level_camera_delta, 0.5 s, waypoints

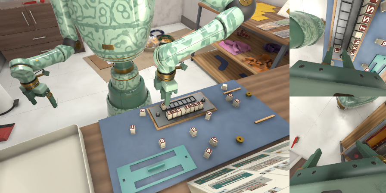R -535 583 594, 0 100 0, 98 0 -22, 110. L 60 507 514, 0 100 0, 32 0 -95, 29. Base. Camera 585, -4 69 73, 100 5 0

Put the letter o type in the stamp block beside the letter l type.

R500500500 L624492519501568500503 B500500500
